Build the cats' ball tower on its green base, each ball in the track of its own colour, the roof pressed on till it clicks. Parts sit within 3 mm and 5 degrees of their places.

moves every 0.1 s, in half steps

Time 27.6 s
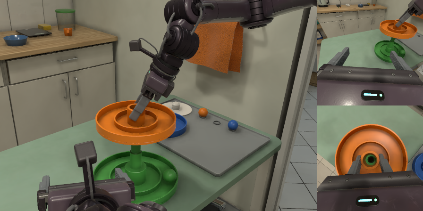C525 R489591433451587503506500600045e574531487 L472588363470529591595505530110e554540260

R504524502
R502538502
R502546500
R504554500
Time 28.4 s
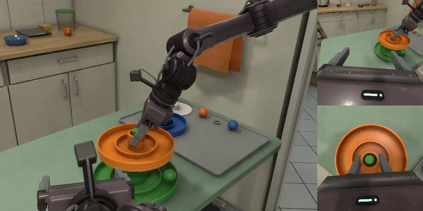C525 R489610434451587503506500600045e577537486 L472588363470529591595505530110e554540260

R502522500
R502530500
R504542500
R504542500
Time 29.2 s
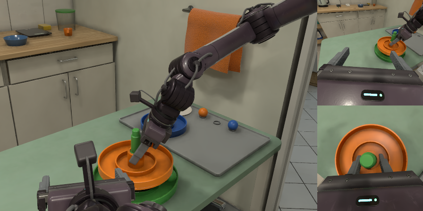C525 R489624434450587503506500600045e577541484 L472588363470529591595505530110e554540260

R502500500
hold
hold
hold
hold
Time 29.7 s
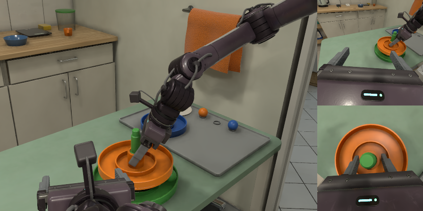C525 R489624433451587503506500600058e577541484 L472588363470529591595505530110e554540260

hold
hold
R522478499500502500500
R544456499500504500500
R560442503500512500500
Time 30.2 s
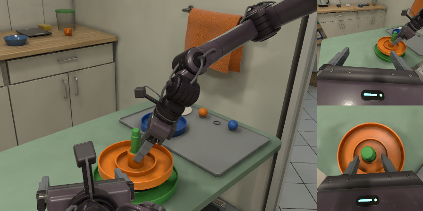C525 R493620433451587504507500600058e580539486 L471588363470529591595505530110e554540260

R565438516500522500496
R561458548500526500500
R552484579500526500500
R547500597500526500500
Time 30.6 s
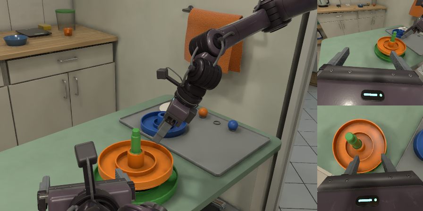C525 R506611443452587512525500597054e590533493 L472588363470529591595505530110e554540260

R546504599500526500500
R547508597500524500500
R547510597500524500500
R547512597502526500500
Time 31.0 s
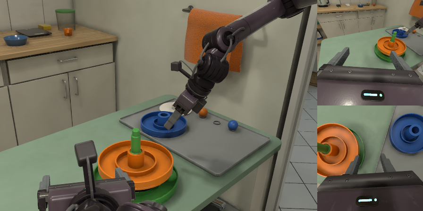C525 R516612465455587521543500590054e602522499 L472588363470529591595505530110e554540260

R547514595502526500500
R547516595500524500500
R547516595500524502500
R549516595500526502500
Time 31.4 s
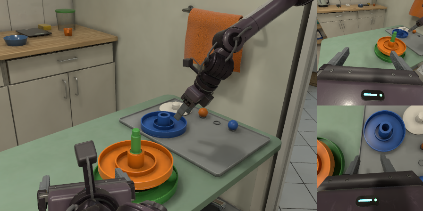C525 R526616487460587530560500580054e611513501 L472588363470529591595505530110e554540260

R549516595500526500500
R549516593502526500500
R549518591502524500500
R549518591500524500500
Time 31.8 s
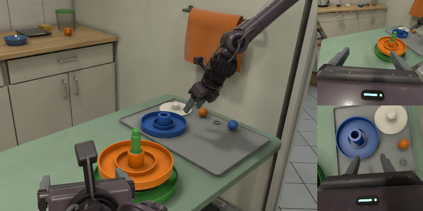C525 R536620508466586538574500567054e615508501 L472588363470529591595505530110e554540261

R551518591500526500500
R551518591500526500500
R549520585500524500500
R542516571502520500500
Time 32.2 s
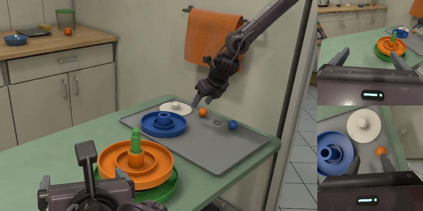C525 R547625528474586543586500551054e616506501 L472588363470529591595505530110e554540261

R533512552502514500500
R520504527500508500500
hold
hold
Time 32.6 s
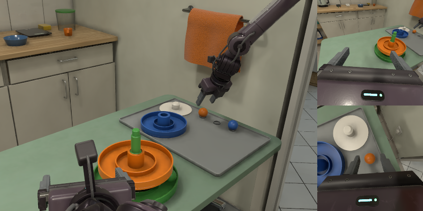C525 R552627536477586545589500545054e616507501 L472588364470529591595505530110e554540261

R500498496
hold
hold
hold
R500498496
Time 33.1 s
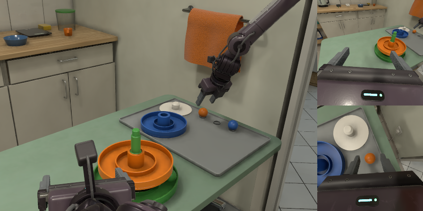C525 R551627536477586545589500545054e616507501 L472588363470529591595505530110e554540261

hold
R500496496
hold
hold
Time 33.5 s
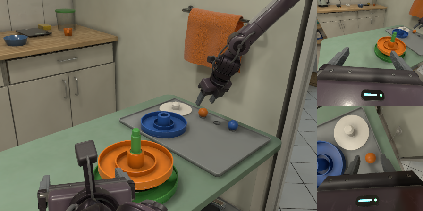C525 R551627535477586545589500545054e616507501 L472588363470529591595505530110e554540261

R502518500
R500536502
R498540502
R500534502
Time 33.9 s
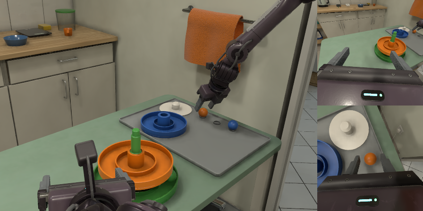C525 R551634536477586545589500545054e614512501 L472588363470529591595505530110e554540261

R502528500
R502520498500498500471
R502512498
R500508498
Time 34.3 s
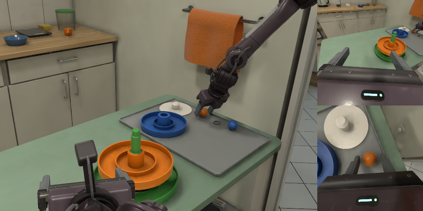C525 R551639536477587545589500546054e612516500 L472588363470529591595505530110e554540261

R500504498
hold
hold
hold
hold
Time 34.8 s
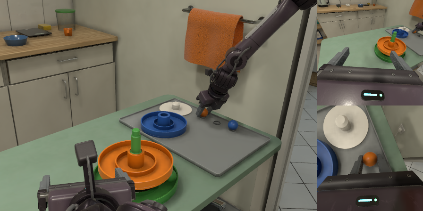C525 R551639536477587545589500546036e612517500 L472588363470529591595505530110e554540261

hold
R498474492502498500500
R495452482502492500500
R481450451500482500500
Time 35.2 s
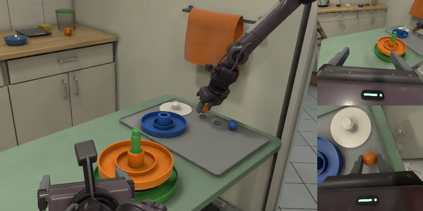C525 R550633534475586544587499550036e614513501 L472588364470529591595505530110e554540261

R468456420498476500500
R463462408498474500500
R463466406500474498500
R461470404500472498500
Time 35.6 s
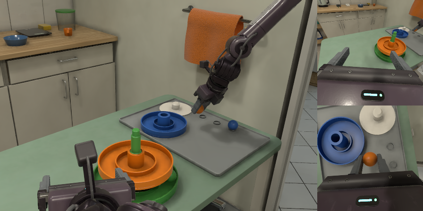C525 R541625513468587538575499566036e615508501 L472588363470529591595505530110e554540261

R461472404500472500500
R463474404498474500500
R461474404498474500500
R462478402500472500500
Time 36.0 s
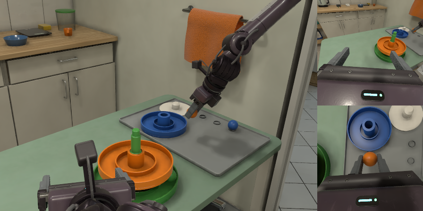C525 R532620492461587530559499580036e614509501 L472588363470529591595505530110e554540261

R462480400500472500500
R462480402498472498500e470530498
R464484402498474498500
R462486402500474500500
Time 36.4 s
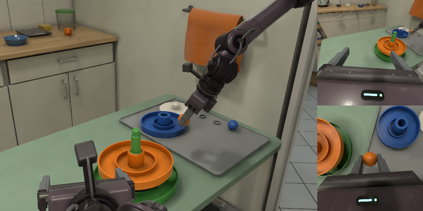C525 R524616470456588520541499591036e608516500 L472588363470529591595505530110e554540261

R464492400500472500500
R462494400498472500500
R464498400498474500500
R464504402498474500500
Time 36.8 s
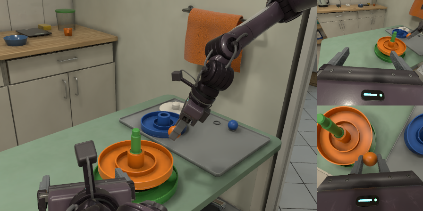C525 R516615450454588511524500597036e599527497 L472588363470529591595505530110e554540260

R465512406500474498500
R472518422500478498500
R481518443500484500500
R492510469498492502500
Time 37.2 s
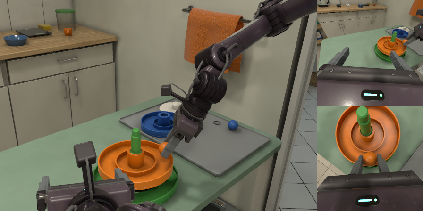C525 R509619432453588503506500600036e589537491 L472588363470529591595505530110e554540260

hold
R504500500
R502500500500500500500
hold
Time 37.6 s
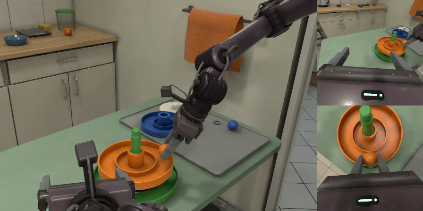C525 R509619432453588503506500600036e589537491 L472588363470529591595505530110e554540260

R500502500
R502518500
R504534500
R504534500
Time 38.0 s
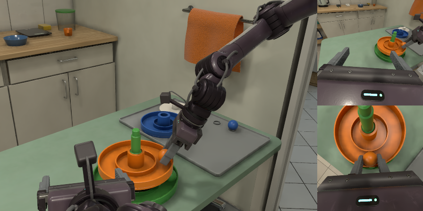C525 R509624432453588503506500600036e589538490 L472588363470529591595505530110e554540260

R502526502500500500512
R502514500
R502504500
hold
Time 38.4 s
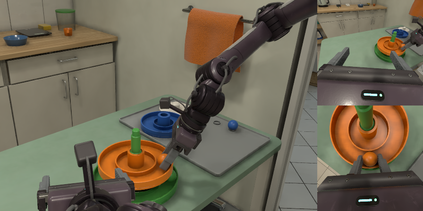C525 R509627432453588503506500600047e588540489 L472588363470529591595505530110e554540260

hold
hold
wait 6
R502474500
R504448506500504500500
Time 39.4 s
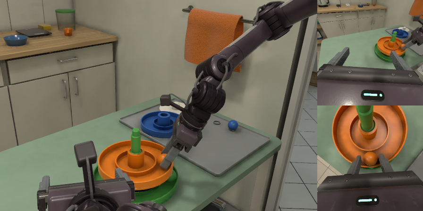C525 R509625432453588502506500600048e589539490 L472588363470529591595505530110e554540260

R502444532502512502500
R503452560502518502514
R503470584500522502500
R505486596500524502500
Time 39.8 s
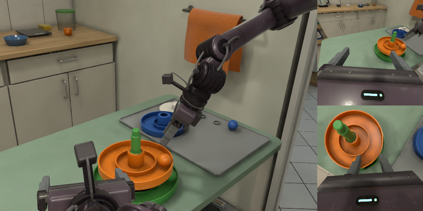C525 R510615447453588510521500598048e593532494 L472588363470529591595505530110e554540260

R504496602502524500500
R504500602502522502500
R504504600500522502500
R506506601500524502500
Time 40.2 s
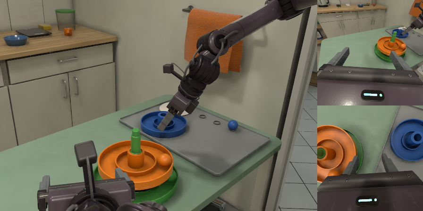C525 R510616469455587519538500593062e600525498 L472588363470529591595505530110e554540260

R504506600502524502500
R504506600502522502500
R506510599502522502500
R506512599502524502500
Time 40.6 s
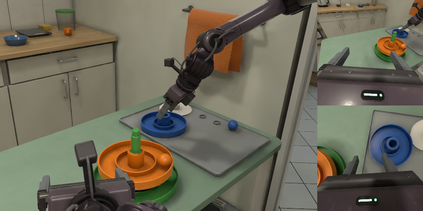C525 R511618492458586528554500584062e604521499 L472588363470529591595505530110e554540260

R504514598500524502500
R505516592500522502500
R506514574502518502500e490500499
R505512554502512500500e486506497
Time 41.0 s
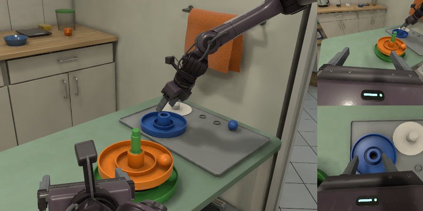C525 R511622511461586534566500575062e604521499 L472588363470529591595505530110e554540260

R502504528502506500500
hold
R502496500
hold
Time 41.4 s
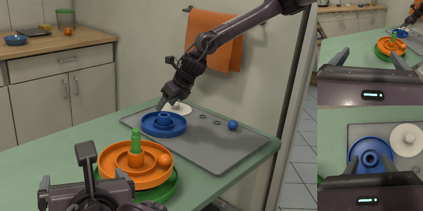C525 R512622513462586535567500574062e603522499 L472588363470529591595505530110e554540260

R502502498
R498518500
R496534502
R498538502
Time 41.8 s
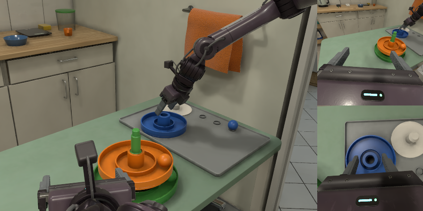C525 R511628514462586535567500574062e602524498 L472588363470529591595505530110e554540260

R500536500
R500528498
R502520500500500500472
R502512500
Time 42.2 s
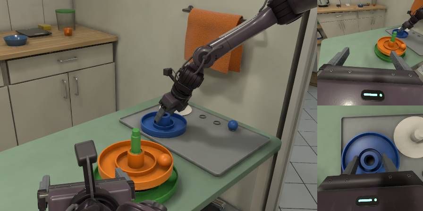C525 R511634514462586535567500574062e599528497 L472588363470529591595505530110e554540260

R502508498
hold
R502500498
hold
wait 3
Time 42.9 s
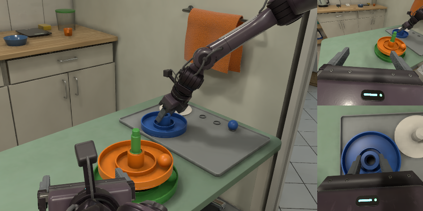C525 R510634514462586535567500574045e599529496 L472588363470529591595505530110e554540260

R500474496500498500500
R498446492500494500500
R493422476500488502500
R491414455500482500500
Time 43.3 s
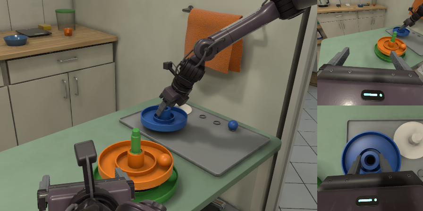C525 R510625511460586532563500577045e602523498 L472588364470529591595505530110e554540260

R485416441500480500500
R480422431500480500500
R478428425500482500500
R478434421500482500500
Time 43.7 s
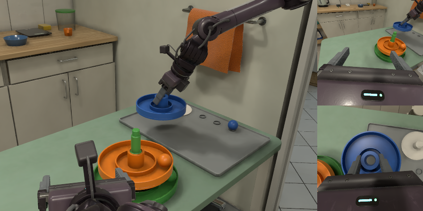C525 R506608497456586526551500586045e604518500 L472588363470529591595505530110e554540260

R479440417500480500500
R477444413500480500500
R477450411500480500500
R477454409500480500500
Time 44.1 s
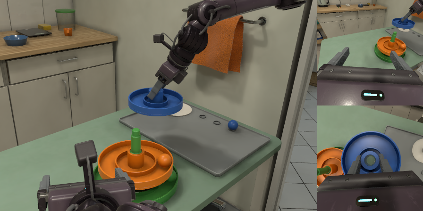C525 R501596478452586519537500593045e600519499 L472588363470529591595505530110e554540260

R477460407500480500500e453518489
R475464404500480502500
R476472402500480500500
R478480403500480500500
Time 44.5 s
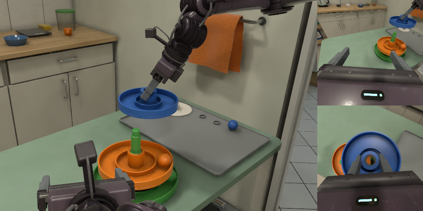C525 R495588457450586512522500597045e589524496 L472588363470529591595505530110e554540261

R476490400500482500500
R477502405500482500500
R482512423500484500500
R489516445500488502500
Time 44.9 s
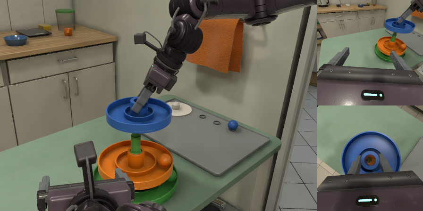C525 R490589437449586505509499600045e576530489 L472588363470529591595505530110e554540261

R496510472498494502500
R502502492
R504498500
R502498500500500500500
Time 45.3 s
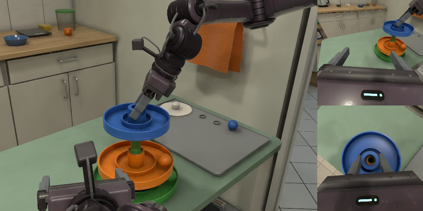C525 R489590433448586503506500600045e575531488 L472588363470529591595505530110e554540260

hold
R502500500
R502510500
R502524502
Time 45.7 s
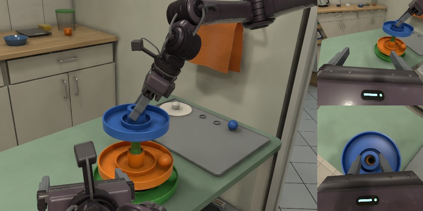C525 R489592433449586503506500600045e575532488 L472588363470529591595505530110e554540260

R502528502
R502526500
R502524500
R502524500
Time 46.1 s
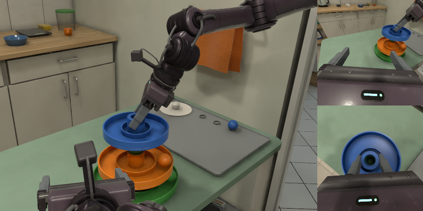C525 R489598433449586503506500600045e577534487 L472588363470529591595505530110e554540260

R504532500
R504540500
R502540500
R502536500
